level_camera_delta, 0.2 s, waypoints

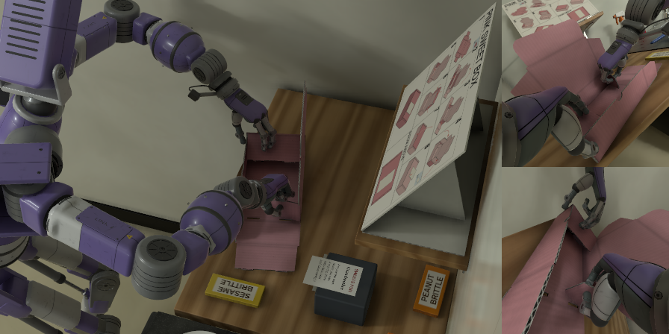R 26 1431 1200, 43 90 -1, 38 -17 91, 0, tips 15 37 105, 19 50 108, 7 46 61, -10 43 56. L -44 1400 1393, 14 97 -22, -83 24 50, 58, tips 14 -11 124, 24 -82 126, 8 -88 127, -10 -40 66. Base. Camera 2304, -3 73 68, 100 4 0

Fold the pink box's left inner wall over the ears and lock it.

R499516499499500502501t506523484i505480482m500499501r500499501 L493505510502518503498t500499500i500500500m499506500r500500500 B500500500
